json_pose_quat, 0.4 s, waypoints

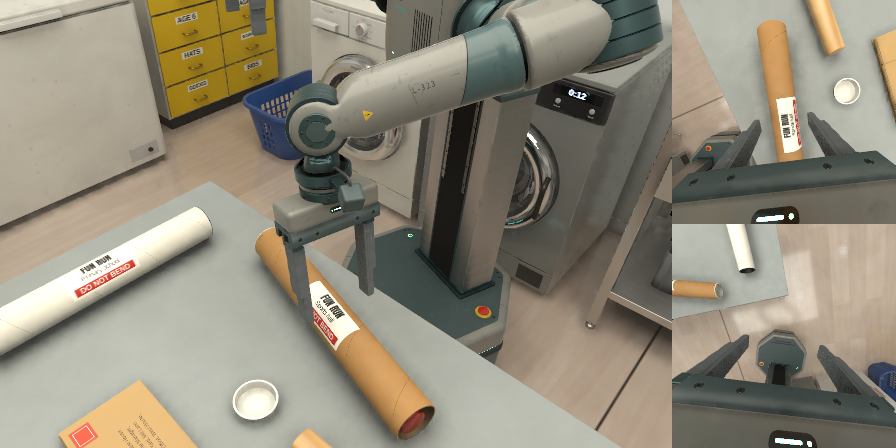R 520 42 322, 0 0 -100, 0 -100 0, 128. L 583 526 84, -1 17 -99, 100 8 0, 87. Camera 823 992 636, -36 -69 -63, -89 45 0
{"right": {"position": [0.520, 0.042, 0.322], "rotation": [0.001, 1.000, 0.000, -0.001], "gripper": 0.128}, "left": {"position": [0.583, 0.526, 0.084], "rotation": [0.063, -0.675, -0.733, -0.059], "gripper": 0.087}}

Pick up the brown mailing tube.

{"right": {"rotation": [0.000, 1.000, 0.000, -0.001]}, "left": {"position": [0.582, 0.529, 0.026], "rotation": [0.064, -0.676, -0.732, -0.059]}}
